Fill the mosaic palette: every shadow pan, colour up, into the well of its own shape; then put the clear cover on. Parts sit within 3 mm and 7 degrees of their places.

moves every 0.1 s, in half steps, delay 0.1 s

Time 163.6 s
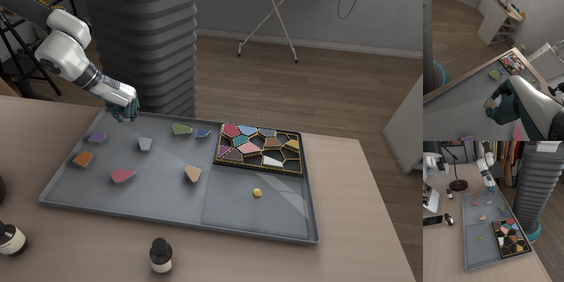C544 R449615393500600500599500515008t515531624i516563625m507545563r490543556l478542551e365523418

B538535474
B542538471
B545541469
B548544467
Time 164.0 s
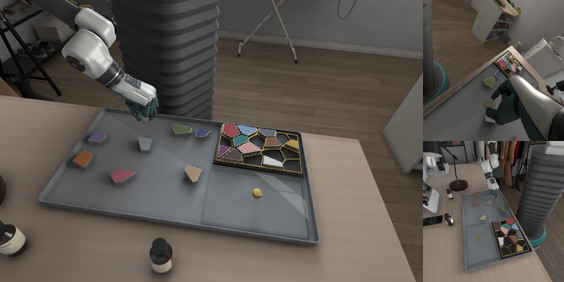C544 R462615395500600500600500507008t515531624i516563625m507545563r490543556l478542551e380523426

B549545466
B552548464
B554548463
B556550462
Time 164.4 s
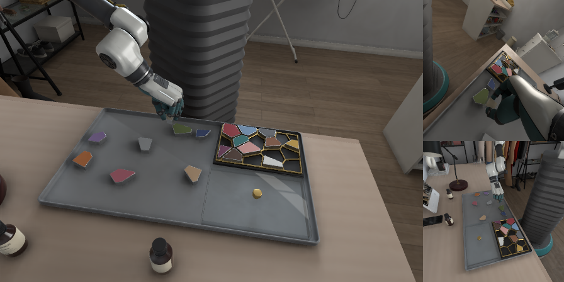C544 R479615396500600500600500497008t515531624i516563625m507545563r490543556l478542551e400523434

B556550461
B555550462
B554549463
B554549463
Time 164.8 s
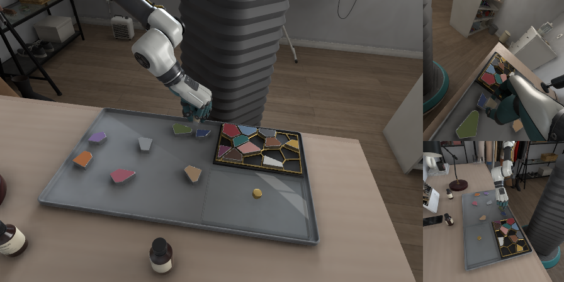C544 R499615394500600500599500485008t515531624i516563625m507545563r490543556l478542551e424523442

B553548463
B551546465
B548544467
B545542469
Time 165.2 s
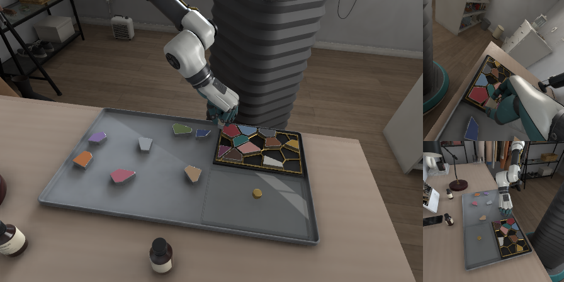C544 R516615391500600500597500475008t515531624i516563625m507545563r490543556l478542551e447523446

B541538471
B538535473
B534531476
B530528479
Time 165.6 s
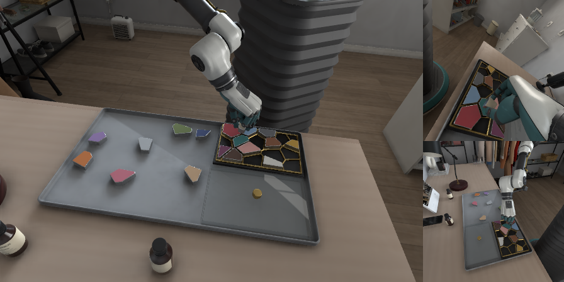C544 R530615387500600500594500467008t515531624i516563625m507545563r490543556l478542551e467523448

B525523483
B520519486
B516515489
B510510493
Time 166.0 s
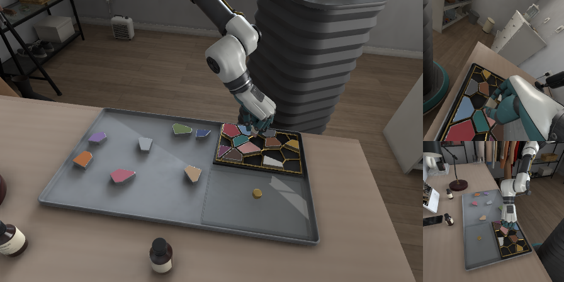C544 R538616384500600500593500462008t515531624i516563625m507545563r490543556l478542551e479523449

B505505496
hold
hold
hold
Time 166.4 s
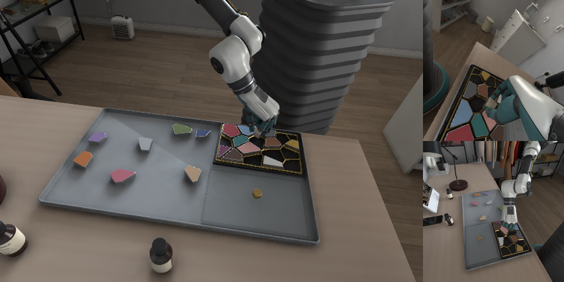C544 R539616384500600500592500461008t515531624i516563625m507545563r490543556l478542551e482523449

hold
hold
hold
hold
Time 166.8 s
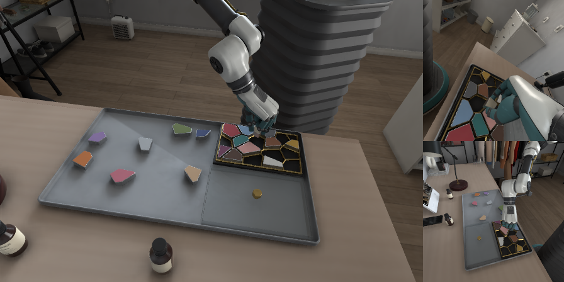C544 R539615384500600500592500461008t515531624i516563625m507545563r490543556l478542551e482523449

hold
R505498501
R522502505500492500500
R542504512500484500500
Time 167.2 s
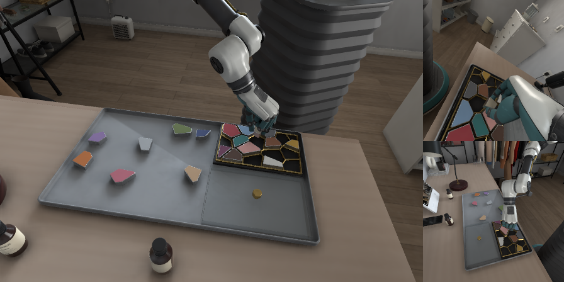C544 R539616385500600500592500462008t515531624i516563625m507545563r490543556l478542551e482523449

R569506517500474500500
R589506523500468500500
R599506524500464500500
R596508523500464500500
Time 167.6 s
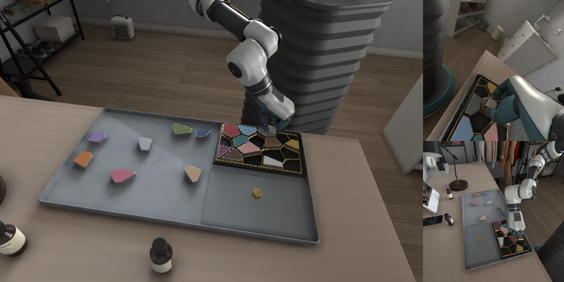C544 R553617388500600500598500479008t515531624i516563625m507545563r490543556l478542551e491541457

R581514521501468502500
R564518517501474502500
R541518510501484502500
R525514506500490500500
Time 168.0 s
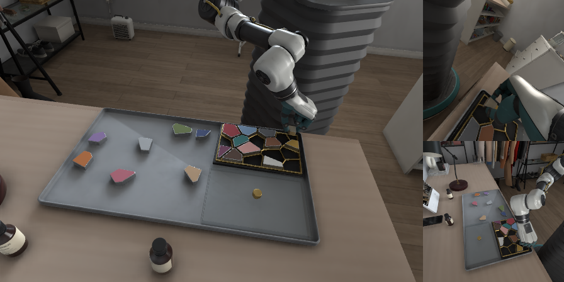C544 R567620392500600500600500499008t515531624i516563625m507545563r490543556l478542551e511562462

R511508503
R505502501
hold
hold
R504506500502502499500
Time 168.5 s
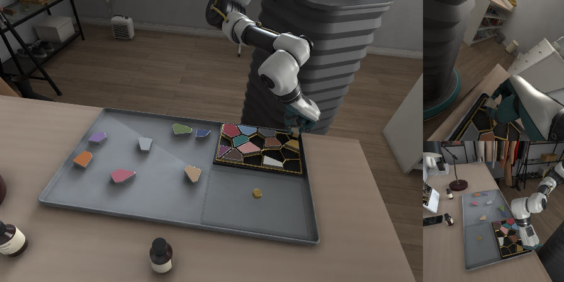C544 R569622392500600500600500502008t515531624i516563625m507545563r490543556l478542551e517566462

R506514499
R503518498
R503514498
R502510499
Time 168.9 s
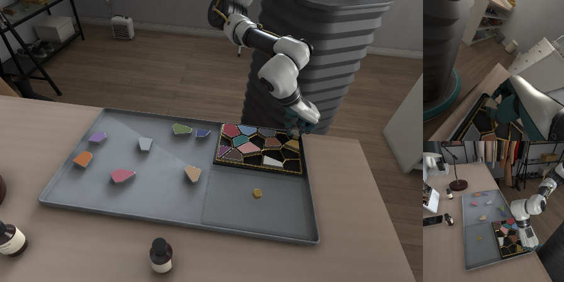C544 R570624392501600500600499501008t515531624i516563625m507545563r490543556l478542551e519567462

R503506501
R501504502
Rt501509498i501491498
Rt500503499i500497499
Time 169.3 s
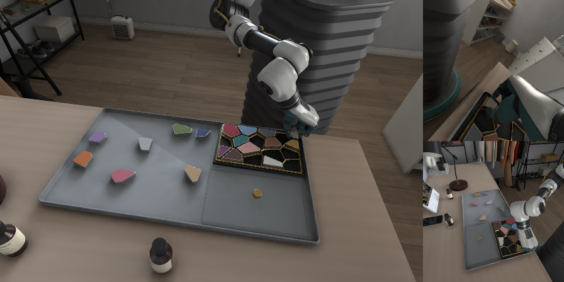C544 R570626392501600500600499501008t515531624i516563625m507545563r490543556l478542551e520568463

Rt500499500i500501500
R502498499t500497500i500503500
Rt500496500i500504500
hold
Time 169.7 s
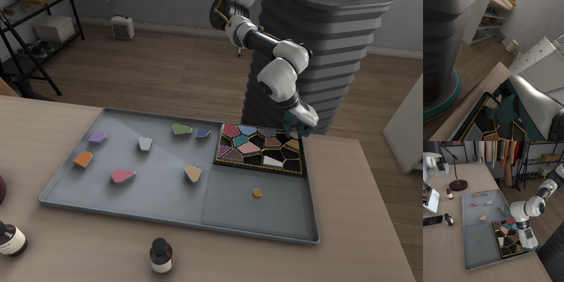C544 R570627392501600500600499501011t515529624i515565626m507545563r490543556l478542551e520568463

Rm500499504r500499502l500499501
Rm500499506r500498506l501498505
Rm500500506r500499504l500498504
Rm500500504r500497504l501498504
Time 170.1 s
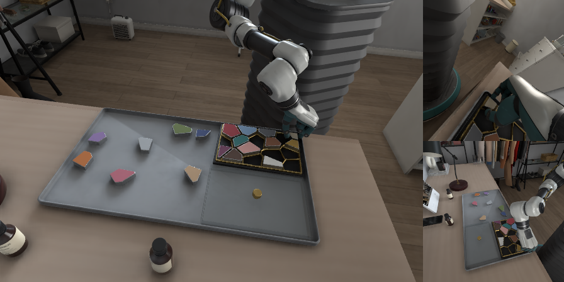C544 R570627392501600500600499501015t515526624i515568626m507544566r490542558l478541552e520568463

Rm500501504r500498504l500499504
Rm500500502
Rm499500502l500500503
Rm499500502r500500502
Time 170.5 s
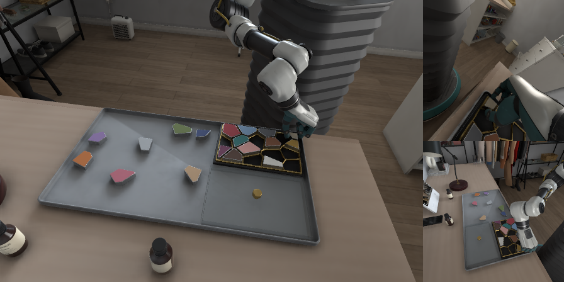C544 R570627392501600500600499501016t515526624i515568626m507545571r490540564l478539558e520568463

R503494501
R503488501m500500502r500501501
R503482501r500501501
R502478499m500499501
R498474497500506500500t500488500i500511500
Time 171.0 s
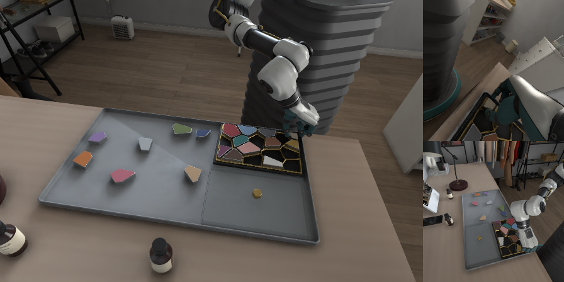C544 R570625392501600500600499501015t515526624i515568626m506544573r490540566l478539559e519567463

R490470495500516500500t500487500i500512500
R480472491498530501500
R471474487500544500500
R464480482500556500500
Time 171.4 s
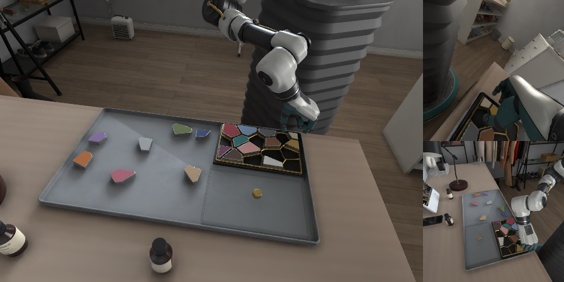C544 R568620391500600500600500491032t515514624i515579626m506543574r490540566l478539559e513563463

R459486478500562500500
R456492478498568501500
R456496478498570501500
R454498479500570500500
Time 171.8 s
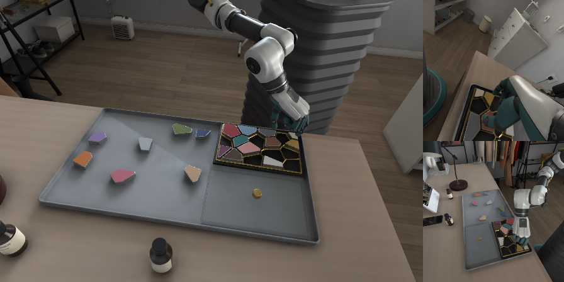C544 R559617387500600500588500452034t515513624i515580626m506543574r490540566l478539559e502555467

R453498477500570500500
R450498476499570503500
R450500476499570503500
R452500475499570503500
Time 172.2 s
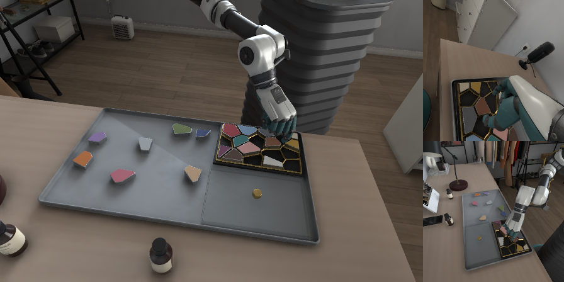C544 R550617383501600500557500418034t515513624i515580626m506543574r490540566l478539559e501553472

R453500477498572501500
R452500475498572501500
R450498476501572502500
R450498476501572502500
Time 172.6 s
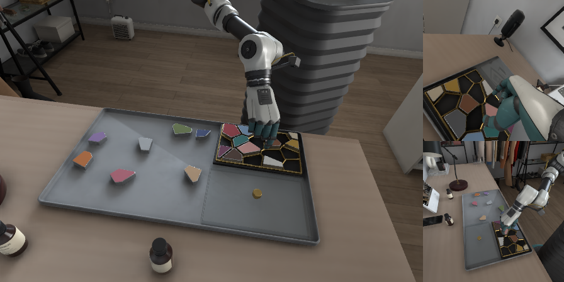C544 R540617379501600500513499401034t515513624i515580626m506543574r490540566l478539559e504556476

R450498476501572502500
R452500475499570503500
R453500477499570503500
R453500477501570502500
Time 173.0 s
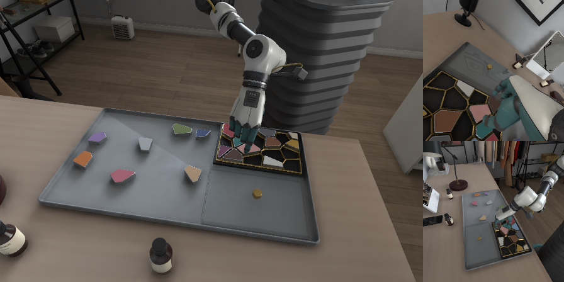C544 R530617374501600500467500406034t515513624i515580626m506543574r490540566l478539559e510560473

R450498476501572502500
R452496475501572502500
R453498477501570502500
R453498477501570502500
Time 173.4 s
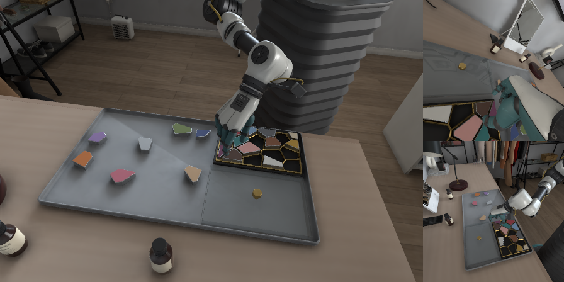C544 R521617370500600500427500431034t515513624i515580626m506543574r490540566l478539559e515565465

R452498478501570502500
R453496477500570500500
R453496477500570500500
R453496477500570500500
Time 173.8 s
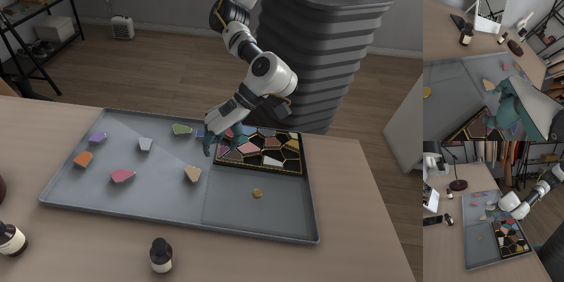C544 R511617365500600500404500472034t515513624i515580626m506543574r490540566l478539559e520567452

R452496478501568502500
R454498479499564503500
R458504481499560503500
R466514486500550500500
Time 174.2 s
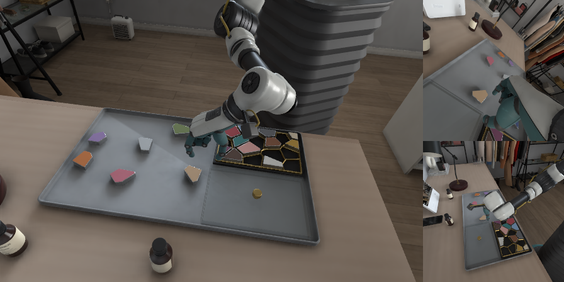C544 R501617361500600500402500518034t515513624i515580626m506543574r490540566l478539559e523565437

R474524488500540500500
R481528493500528500500
R491524496500518500500
R496514500
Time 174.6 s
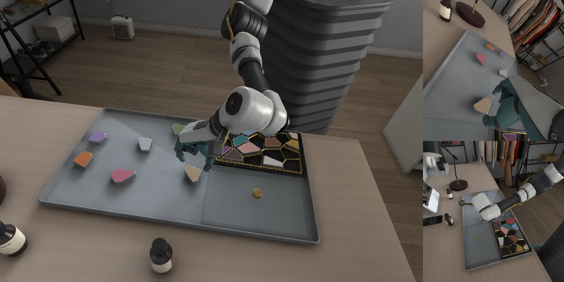C544 R495622358500600500411500546034t515513624i515580626m506543574r490540566l478539559e527562426

hold
R501498502
hold
hold
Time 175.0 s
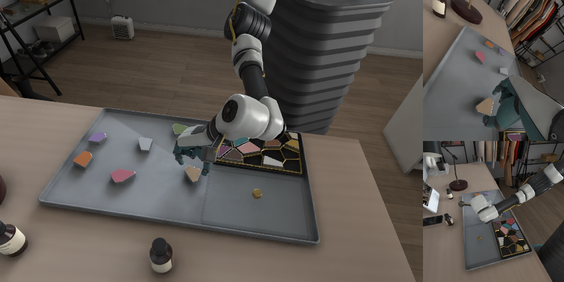C544 R495624358500600500413500549034t515513624i515580626m506543574r490540566l478539559e529562425

R500508500
R501518497
R502522499
R502516499
R501510502
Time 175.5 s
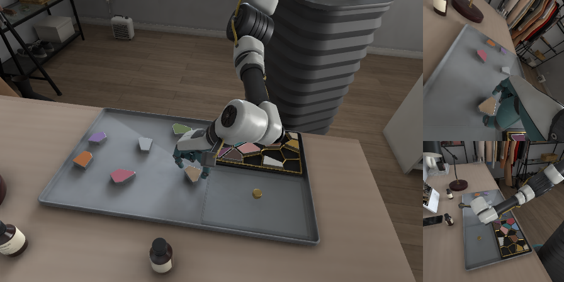C544 R495628357500600500413500549034t515513624i515580626m506543574r490540566l478539559e531562423

R501504502
hold
hold
Rt500506500i500495500
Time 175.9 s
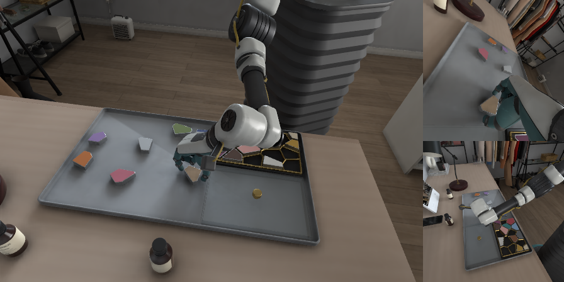C544 R495630357500600500413500549034t515513624i515580626m506543574r490540566l478539559e531562423

hold
Rt500506500i500495500
Rt500504500i500494500
Rt500499500i500499500
Rt500504499i500495499r500500499
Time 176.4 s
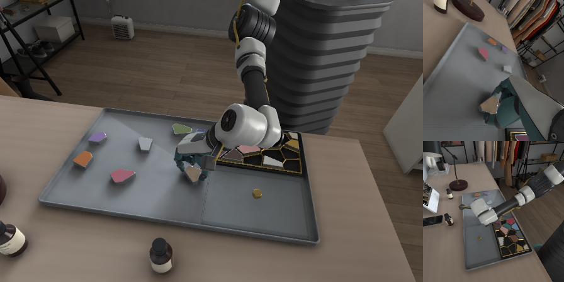C544 R495630357500600500413500549026t515518625i515575626m506543574r490540566l478539559e531562423

Rt501509498i501491498m500500497r500500497l501501498
Rt501512498i501488498
Rm500500497r500500497l501501497
Rt501512498i501488498m500500497r500500497
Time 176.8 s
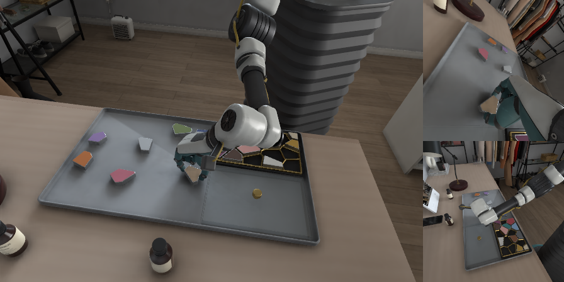C544 R495630357500600500413500549024t515519624i515574625m506543571r490540564l479540557e531562423

Rm500500497r500500497l500500498
Ri501489498m500500497r500500497l500500498
Rm500500497r500500497l500500498
hold
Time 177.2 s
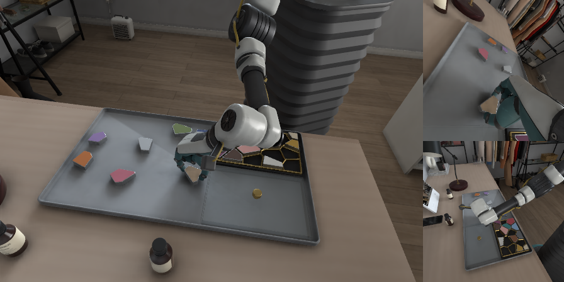C544 R495630357500600500413500549024t515519624i515573625m506543567r490540560l479540555e531562423

Rt500512498m501500497r500501497l500501498
hold
R500494504
Rm500501498r499501499l500501498
hold
